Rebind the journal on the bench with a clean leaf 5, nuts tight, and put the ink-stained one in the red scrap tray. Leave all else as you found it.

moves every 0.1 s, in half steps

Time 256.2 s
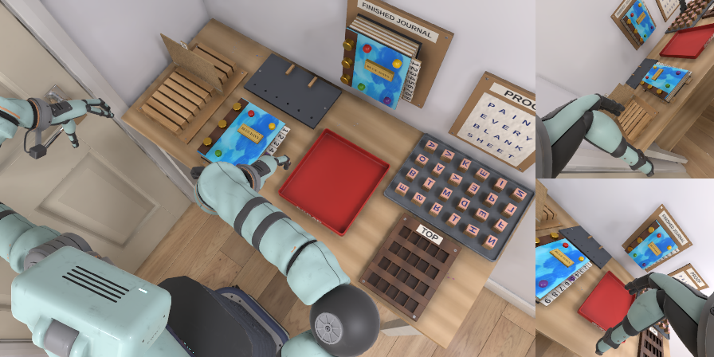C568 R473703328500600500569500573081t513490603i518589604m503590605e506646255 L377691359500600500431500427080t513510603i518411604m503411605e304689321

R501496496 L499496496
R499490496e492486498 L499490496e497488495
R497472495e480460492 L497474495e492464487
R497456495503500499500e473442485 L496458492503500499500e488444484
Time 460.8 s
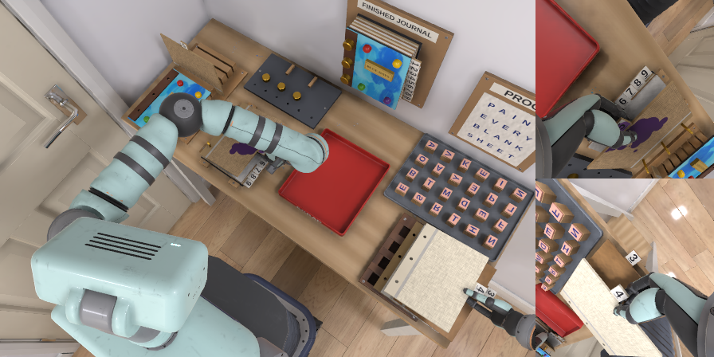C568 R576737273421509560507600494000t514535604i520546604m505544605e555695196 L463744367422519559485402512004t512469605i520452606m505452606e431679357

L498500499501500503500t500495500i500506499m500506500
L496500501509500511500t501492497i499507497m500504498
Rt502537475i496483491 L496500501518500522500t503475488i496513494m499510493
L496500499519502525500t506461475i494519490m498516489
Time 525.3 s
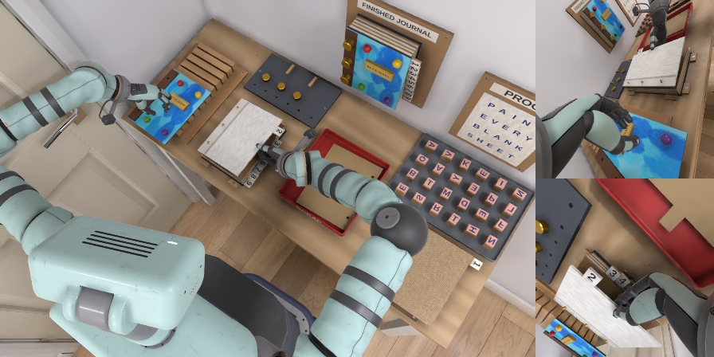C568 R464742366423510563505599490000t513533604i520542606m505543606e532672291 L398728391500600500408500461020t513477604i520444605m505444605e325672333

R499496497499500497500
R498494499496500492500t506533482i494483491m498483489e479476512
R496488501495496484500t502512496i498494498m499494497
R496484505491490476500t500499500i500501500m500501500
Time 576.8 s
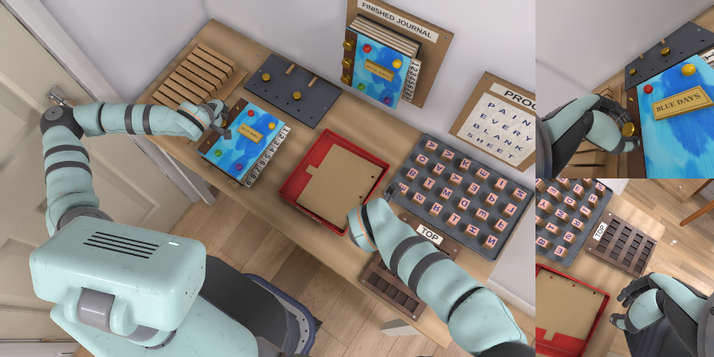C568 R517717307462571560539571441020t513523604i520556605m505556605e550633237 L438742386501600498495498400022t513478604i520443605m505443605e359690361

L501496498503420503500t500495500i500504500m500504500
L501496498503464503500t500496499i499501500m500502499
Lt502482494i498508498m499509496
Lt504470486i498514495m499515493
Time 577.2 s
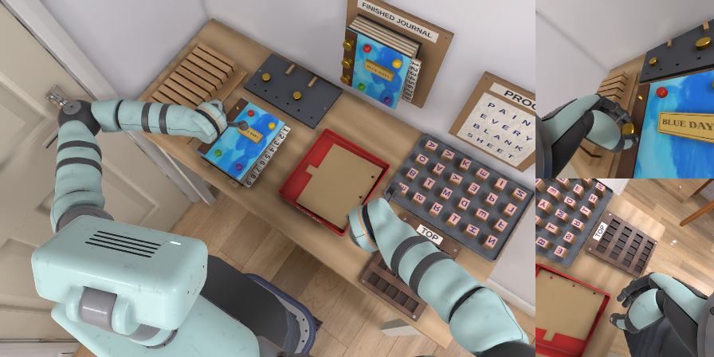C568 R517717307462571560539571441020t513523604i520556605m505556605e550633237 L438741386501600500521500402016t513474604i520445605m505444605e367691364

Li498515494m499516493
L498496499499528502500t503472487i498516494m499517493
L498496499499572502500t502474488i498514495
L496496499498600499500t500475489i498512496m500515494
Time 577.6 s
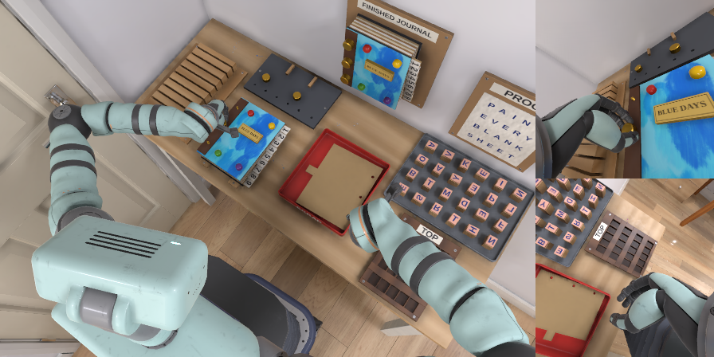C568 R517717307462571560539571441020t513523604i520556605m505556605e550633237 L438742386500600499496499400013t515473604i520448604m504445605e362691362

L496496499501610498500t499477490i498510497m501513495
L496496499501612498500t498480492i498508498m501511496
L498498499500612500500t498483493i498507498m501510496
L500498500500610500500t497485495i498506498m501509497
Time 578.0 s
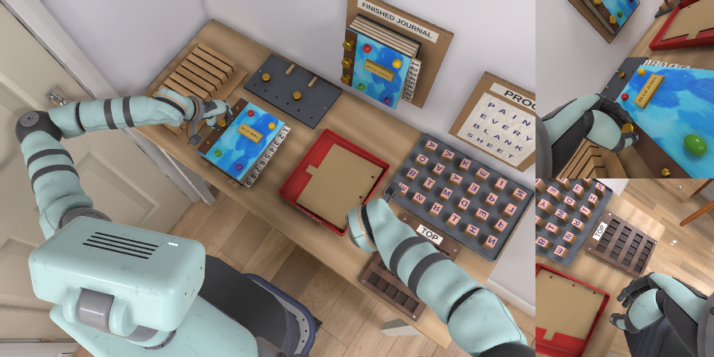C568 R517717307462571560539571441020t513523604i520556605m505556605e550633237 L438742386498600499423498436014t515473604i520447605m504445605e348686356

L499496502501606498500t497487496i499505498m501508497
L499496502501604498500t497489496i499504499m500507497
L501496503499606497500i500503499
L502496501499610497500t498487496
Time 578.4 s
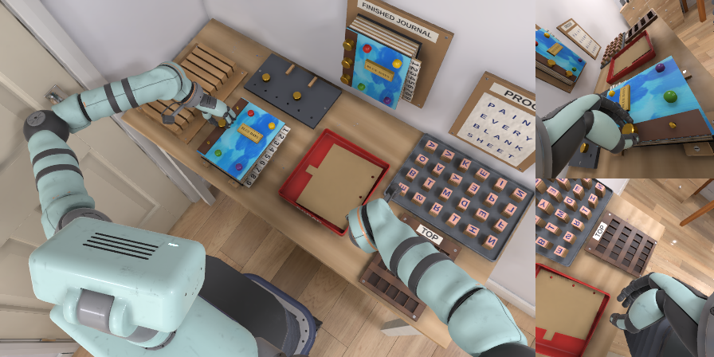C568 R517717307462571560539571441020t513523604i520556605m505556605e550633237 L437742386498600500401498511016t514475604i520447605m505445605e351688358

L502496501499610497500t498483494i499505498m500508497
L503496499499610497500t498479492i499507497m500510496
L505496497501612498500
L505494497500586500500t499489497i499503499m500505498
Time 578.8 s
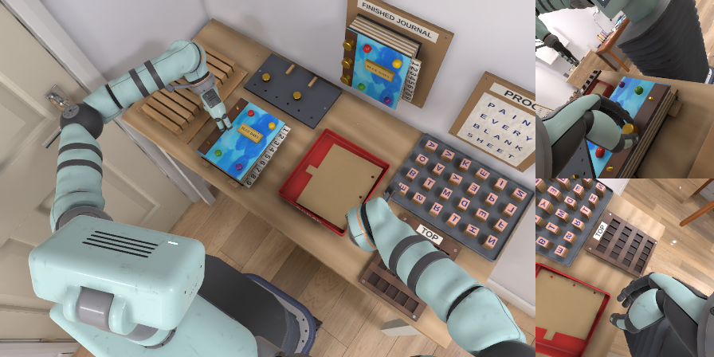C568 R517717307462571559539571441020t513523604i520556605m505556605e550633237 L437742386500600500448500585015t514474604i520448604m505445605e368694364

L505494497500542500500t500501500i500499501m500499500
L506496495500488500500i500498501
L503496497500434500500t499501500i500498500m500498500
L501496498500402500500t499501500i500498500m500497500
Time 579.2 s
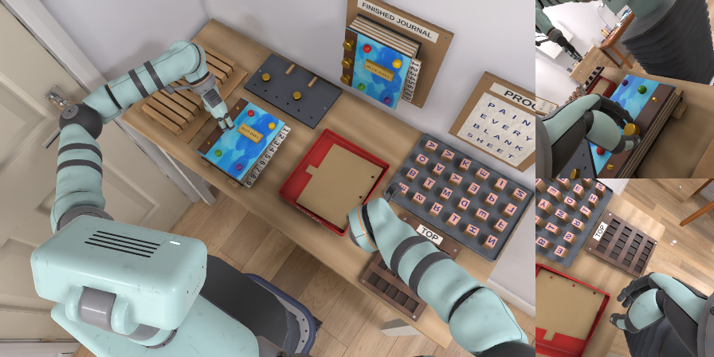C568 R517717307462571560539571441020t513523604i520556605m505556605e550633237 L438742386499600500429499571020t514478604i520446605m505444605e367694364

L499496497502394501500i500498500
L499496497503392499500t500500499e427466473
L501496498501390498500
L499498497501392498500t500501500
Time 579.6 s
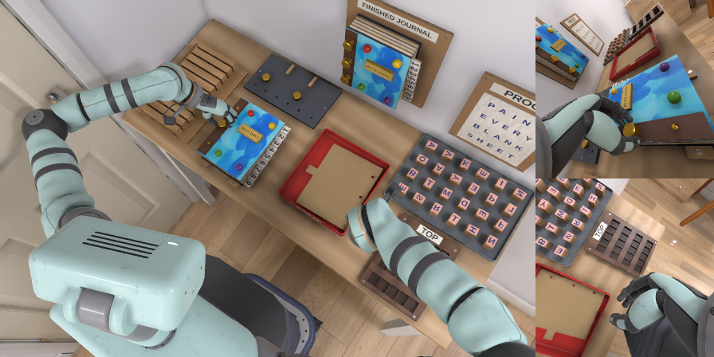C568 R517717307462571560539571441020t513523604i520556605m505556605e550633237 L437742386498600500400498495023t514478604i520444605m505442605e351687358

L499498496501396498500i500499500
L501496496501396498500i500498500
L501496498500394500500t500501500
L502496501503390499500t499501500m501499500
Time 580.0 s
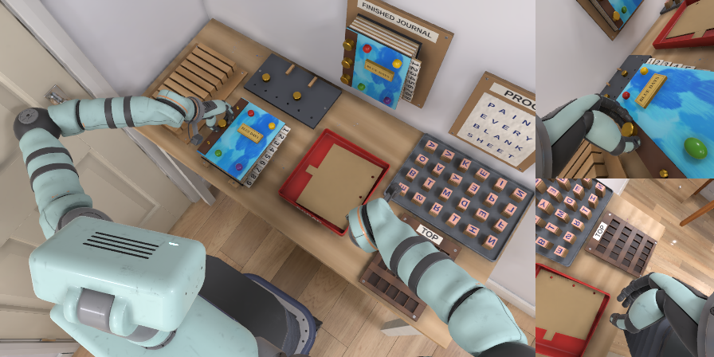C568 R517717307462571560539571441020t513523604i520556605m505556605e550633237 L437742386499600498434498425025t513480604i520442605m505442605e349684357

L502496501503388499500i500499500
L500494500502390501500t499496500i500504500m500504500
L500494500501390503500
L501496498503432503500t500496500m500504500
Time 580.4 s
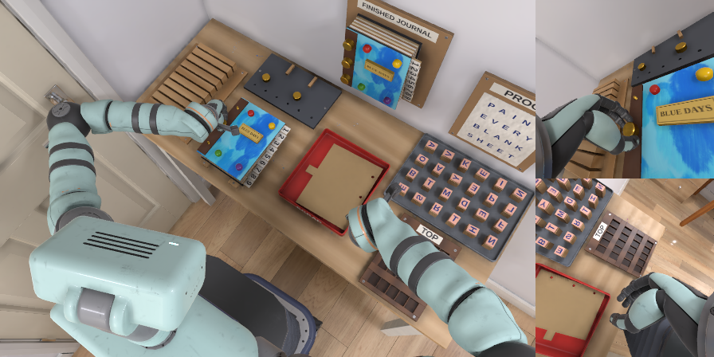C568 R517717307462571560539571441020t513523604i520556605m505556605e550633237 L438741386501600499507499400020t512477604i521445605m505444605e363690363

L501496498501520503500i499500500m500501500
L497498497499584502500t502484495i498507498m500508497
L495496496500606500500t504470487i498514495m499515493
L496496499500610500500t503466482i498517493m499518491
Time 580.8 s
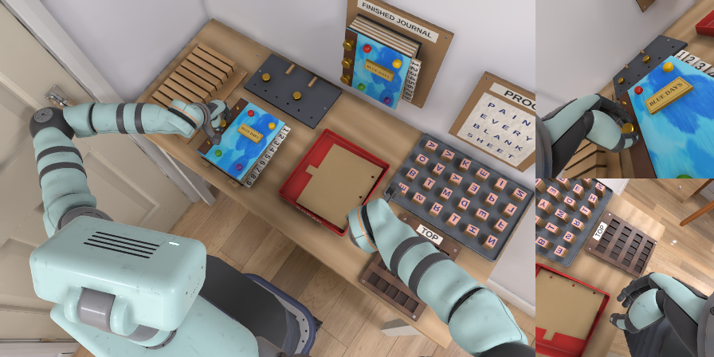C568 R517717307462571560539571441020t513523604i520556605m505556605e550633237 L438742386499600499450498413014t515472603i520447605m504444605e354688359

L498498499500612500500t502471485i498515494m500517492
L498496499501610498500t500472487i497515495m500518492
L499496502501606498500t500475489i497513496m500517493
L499496504500602500500t499478491i498510497m500514495
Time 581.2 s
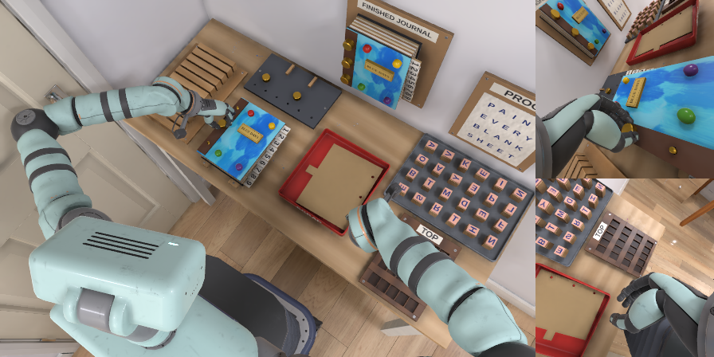C568 R517717307462571560539571441020t513523604i520556605m505556605e550633237 L437742386498600500403498477013t515473604i520448605m504445605e348683356

L501496503499606497500t498481493i498508498m501511496
L501496503499610497500t497486495i499506498m501508497
L502496501499610497500t496490497i499503499m500506498
L504496499498610499500t496493497i499502499m500504498
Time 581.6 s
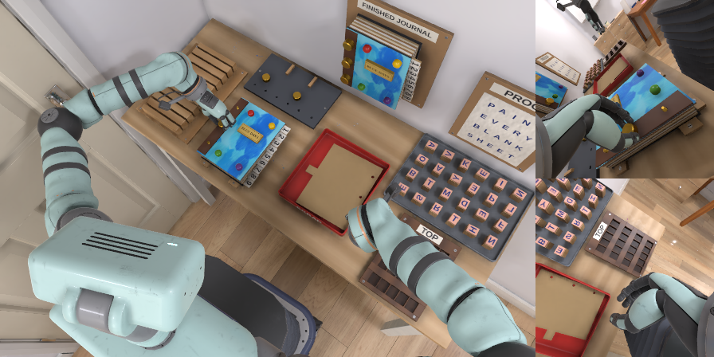C568 R517717307462571560539571441020t513523604i520556605m505556605e550633237 L437742386499600500417499555015t514475604i520447605m505445605e357690360

L504496499498610499500t496494498i499501499
L504496499501594498500t498496499i500501500m500502499
L505496497500552500500t500498500i500501500m500501500
L503494497500518500500t501500500i501500500m500499500
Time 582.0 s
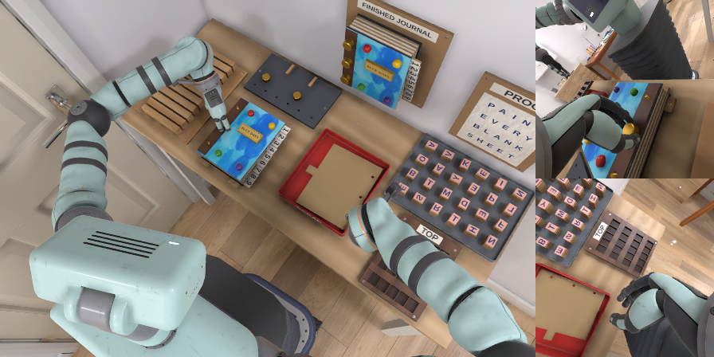C568 R517717307462571559539571441020t513523604i520556605m505556605e550633237 L437742386500600500457500590018t515477605i520447605m505445605e372693365

Lt499500500i500499500m500498500
L503496497t499501500i500498500m500497500
Lt498502500i500497500m500497500
Lt498503499i500497500m500497500
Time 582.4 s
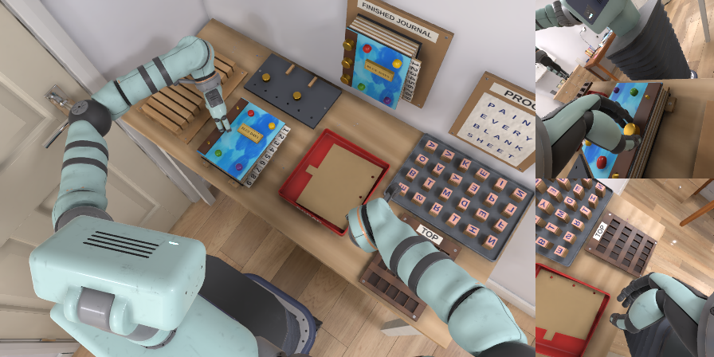C568 R517717307462571560539571441020t513523604i520556605m505556605e550633237 L438742386500600500458500591023t515479605i521444605m505442605e373693365

Lm500499500
L499496497500482500500
L499496497500440500500t500501500i500499500
L497498497500406500500
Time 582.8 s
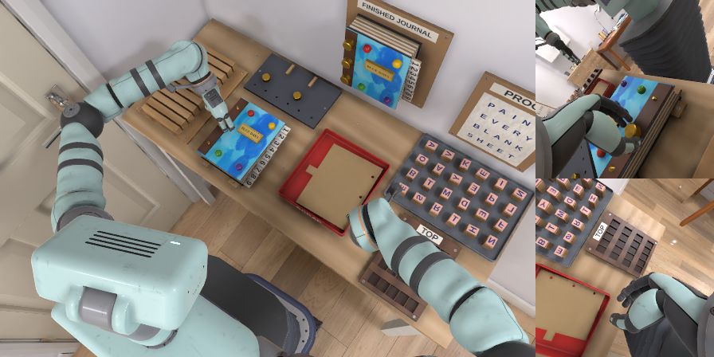C568 R517717307462571560539571441020t513523604i520556605m505556605e550633237 L438742386499600500432499574026t514481604i521442605m505441605e368693364

L497498497500394500500t499500500i500499500e419482472
L498496499500390500500
L498496499502390501500
L501498498503392499500
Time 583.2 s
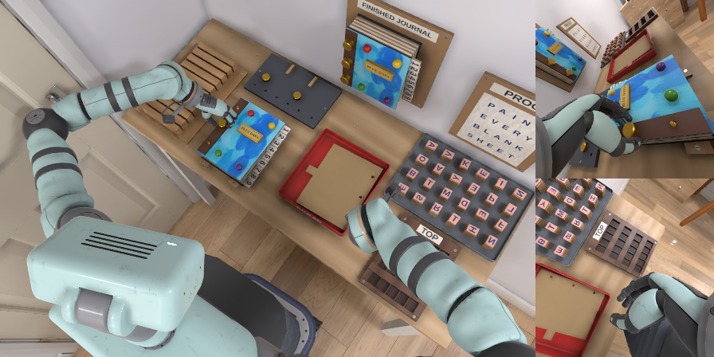C568 R517717307462571560539571441020t513523604i520556605m505556605e550633237 L437742387498600500400498500027t513481604i521442605m505441605e352687358

L501496496501396498500i499499500
L502496494501400498500
L501496496501400498500
L501496498501396498500
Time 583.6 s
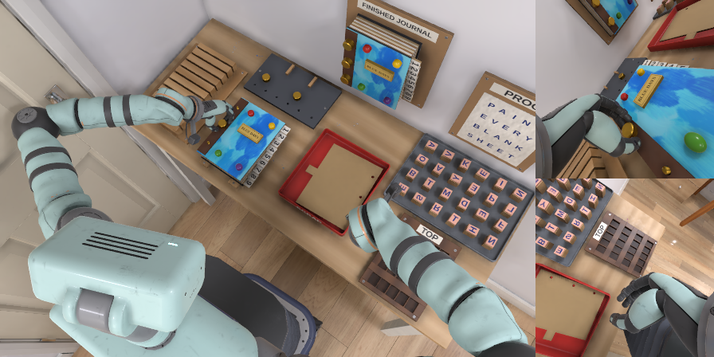C568 R517717307462571560539571441020t513523604i520556605m505556605e550633237 L437742386499600498429498430027t513481604i520441605m505441605e349682357

L500496500503392499500
L500496500502390501500t499499500i500502500m500502500
L500496500502390501500t499497500i500504500m500505500
L503496499502406501500
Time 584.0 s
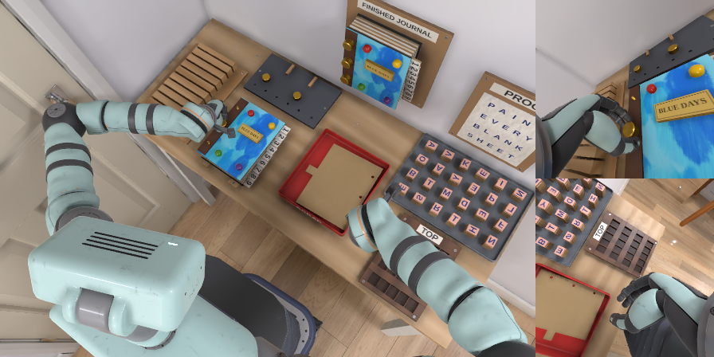C568 R517717307462571560539571441020t513523604i520556605m505556605e550633237 L438742386501600499502499400023t513479604i520443605m505444605e361689362

L501496498501484503500t500497501i500504500m500504500
L499498497501564503500t500497501i500503500m500499500
L495498496500600500500t500497500
L495496496500610500500t501494498i500503499m500504498
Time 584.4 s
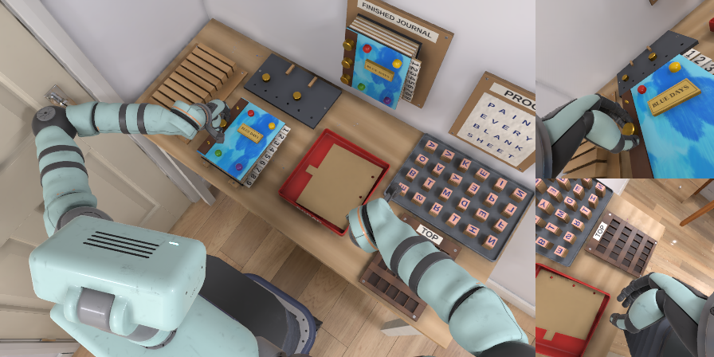C568 R517717307462571560539571441020t513523604i520556605m505556605e550633237 L437742386500600499458499409020t513476605i520444606m505443605e355688360

L499498497500612500500t502480493i499510497m500512496
L501498498500610500500t503471486i498517493m499518492
L501496498498604499500t503472487
L500496500498600499500t502474488i497515494m500515493
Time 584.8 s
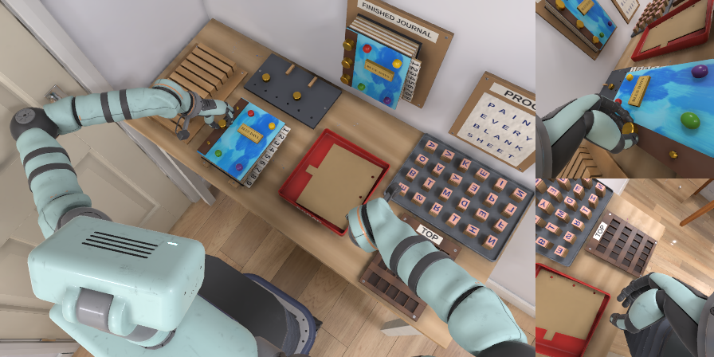C568 R517717307462571560539571441020t513523604i520556605m505556605e550633237 L437742386498600499405498468014t514474604i521447605m503446605e348682356

L502496501501602498500t502475489i497514495m501514494
L503494499501606498500t501476490i498513496m501513495
L501494498499608497500t501478492i498511497m500511496
L501496496498610499500t500481493i498510497m500510496
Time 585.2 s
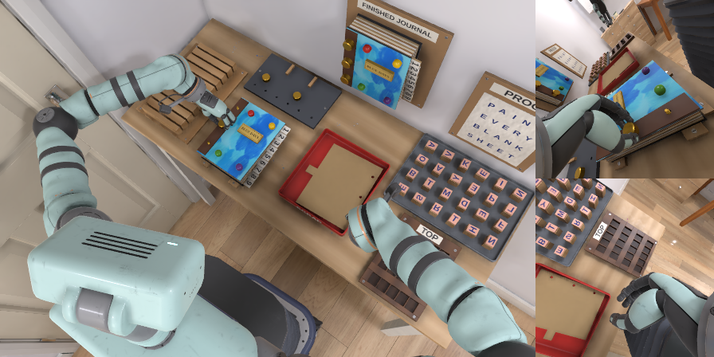C568 R517717307462571560539571441020t513523604i520556605m505556605e550633237 L437742386500600500411500546015t514474604i520447605m505446605e355689360

L501496496500610500500t500485495i498508498m500509497
L503496497502608501500t500488496i499506498m500507497
L503494497502574501500t500495499i500503499m500503499
L501496496501532503500t499500500i500500499m500499500
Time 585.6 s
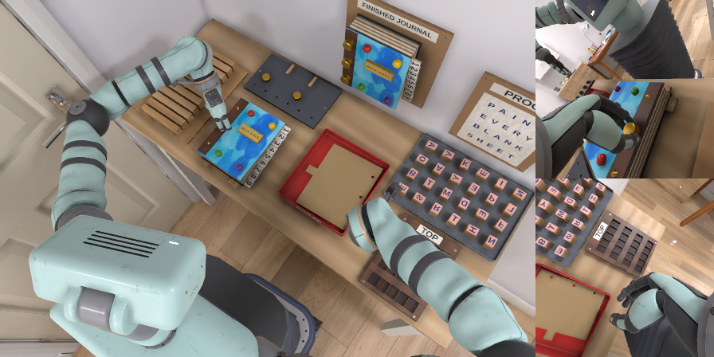C568 R517717307462571559539571441020t513523604i520556605m505556605e550633237 L438742386501600500456500590017t515476604i520446605m505447605e372692365

L499496496t499500500i500499500m500498500
Lt499501499i500498500m500497500
Lt499501499i500497500m500497500
L501496498500500500500t499502499i500496500m500496500
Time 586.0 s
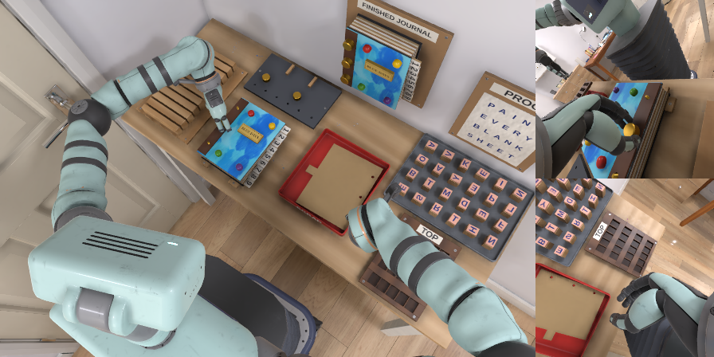C568 R517717307462571560539571441020t513523604i520556605m505556605e550633237 L438742386500600500457500590022t514478604i520444605m505443605e373692365

L501496498500498500500t499502500
L499498497500464500500
L499498497500418500500
L497498497500396500500e417484476
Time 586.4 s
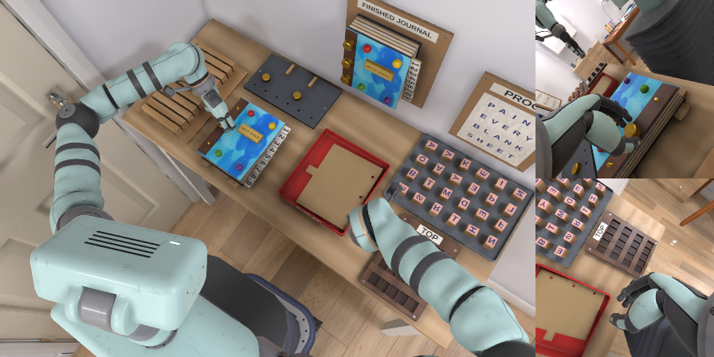C568 R517717307462571560539571441020t513523604i520556605m505556605e550633237 L438742386499600500425499566026t514480604i520441605m505441605e365692363

L497496497500392500500
L497496497500390500500m501500500
L498498499502390501500
L501498498503394499500t499500500
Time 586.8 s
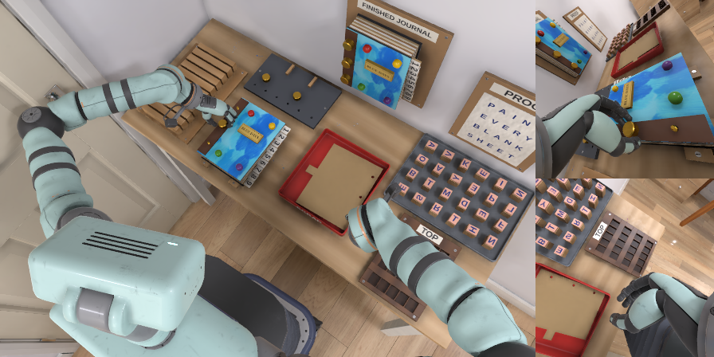C568 R517717307462571560539571441020t513523604i520556605m505556605e550633237 L437742387497600500401497490026t514480604i520441605m505441605e350684358

L502496494501398498500
L502496494501400498500
L501496498501398498500
L500496500501394498500t500500501
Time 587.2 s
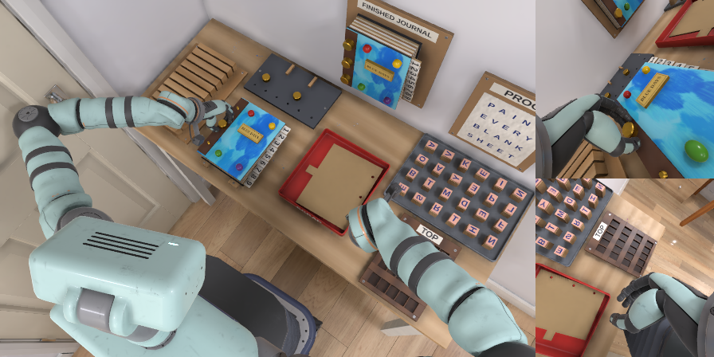C568 R517717307462571560539571441020t513523604i520556605m505556605e550633237 L437742386499600499429498430027t513480604i520441605m506441605e349682357

L500496500503392499500
L500496500502390501500t500496500i500504500m500505500
L501496498501390503500t500494500
L501496498501442503500i500504500m500505500
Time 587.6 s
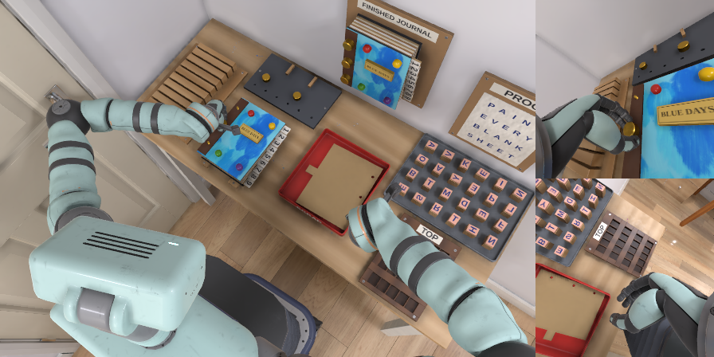C568 R517717307462571560539571441020t513523604i520556605m505556605e550633237 L438742386501600499508499400020t513477605i520444605m506444606e363688363

L501496498501530503500t500496499i500501500m500502499
L497498497499588502500t502483494i499507497m499508496
L497498497500606500500t503472487i498513495m499513493
L499496497501608498500t503472487i498513495m499514493
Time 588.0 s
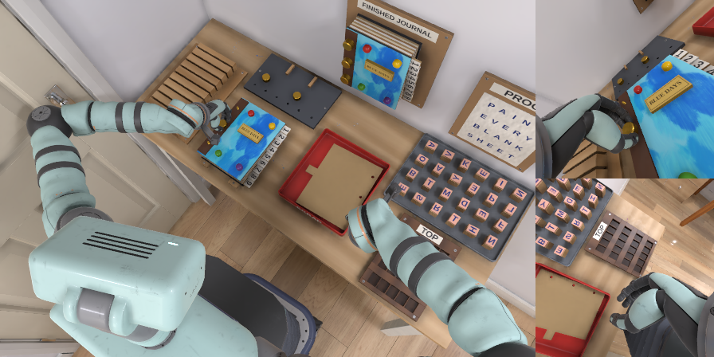C568 R517717307462571560539571441020t513523604i520556605m505556605e550633237 L438742386499600499448499414015t514473603i520446604m505445605e354686359

L499496497500606500500i498514495m500515493
L501496498500604500500t502472487i498515495m500516493
L500496500498602499500t502474488i498514495
L500496500499600497500t502476489i498511496m499514494
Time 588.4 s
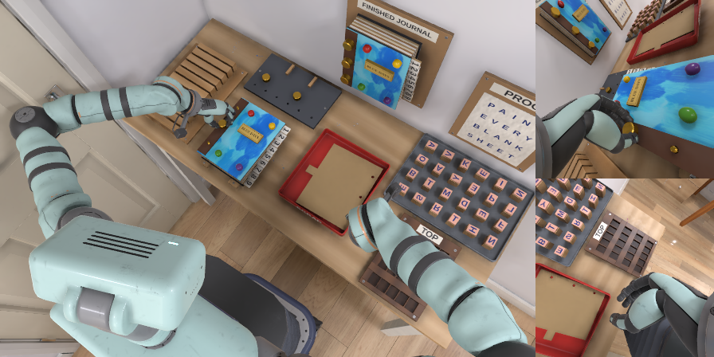C568 R517717307462571560539571441020t513523604i520556605m505556605e550633237 L437742386498600500403498476015t513474604i521447604m505445605e348682356

L500496500501602498500t502479491i497509497m499511495
L503496499501606498500t501482493i498508498m500510496
L503496497498610499500t500483494i498508498
L503496497498610499500t500484494m500509496
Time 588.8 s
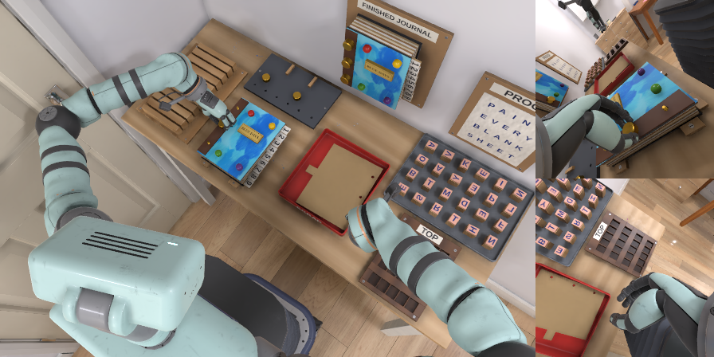C568 R517717307462571560539571441020t513523604i520556605m505556605e550633237 L437742386500600500416500554016t514474604i520446605m505445605e357689361

L503496497500610500500i499507498m500508497
L502494494499596502500t499489497i499505499m500505498
L502494494499556502500t500497500i500501500m500501500
L501496496499506502500t500501500i500499500m500499500
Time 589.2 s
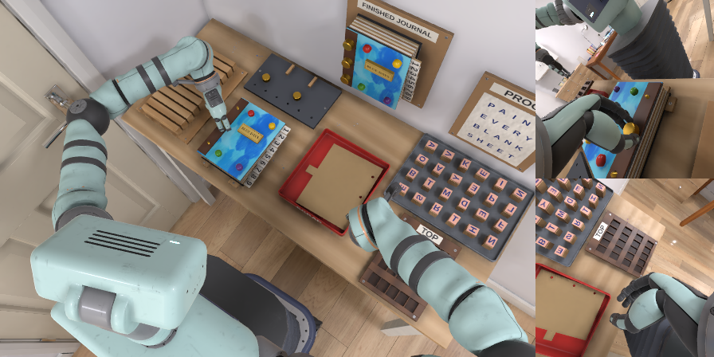C568 R517717307462571559539571441020t513523604i520556605m505556605e550633237 L438742387500600500455500589018t514476604i520446605m505445605e372692365

L499496496499450502500i500498500m500498500e463496491
L499496496502408501500t499501500i500498500m500497500
L499496496502394501500t500501500i500497500m500497500
L499496497500392500500t501501499
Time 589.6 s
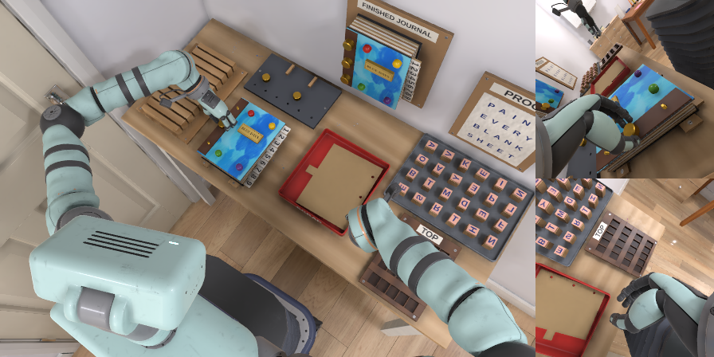C568 R517717307462571560539571441020t513523604i520556605m505556605e550633237 L438742386499600501409498542023t513478604i520443605m505442605e359689361

L499498497500390500500i500499500e439458475
L501498498500392500500t500502500
L501496496501396498500i500499500
L500498494501400498500t499501501m500499500
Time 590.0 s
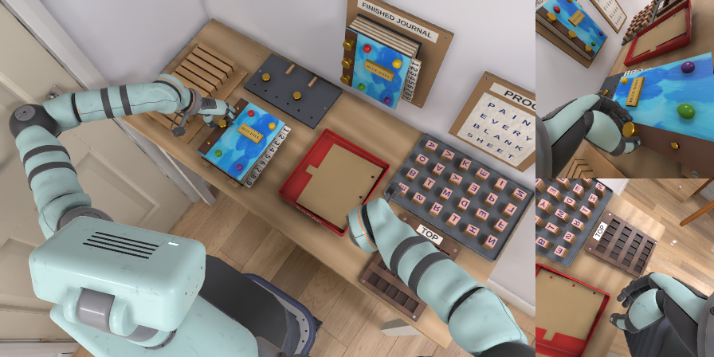C568 R517717307462571560539571441020t513523604i520556605m505556605e550633237 L437742386498600499407498464025t514480604i520442605m505442605e349680357

L501496496501400498500
L502496501501396498500t499500500
L501496503503392499500
L500494500502390501500t500498500i500502500m500501500
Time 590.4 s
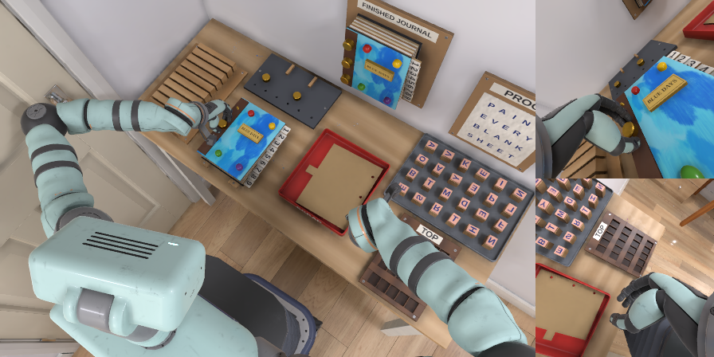C568 R517717307462571560539571441020t513523604i520556605m505556605e550633237 L437742386500600498461498408026t513480604i520441605m505441605e353683359

L500494500502390501500t500495500i500504500m500504500
L501496498501396503500i500504500
L501496498503432503500t500496500i500504500m500504500
L501496498503474503500t500496499i499502500m500502500
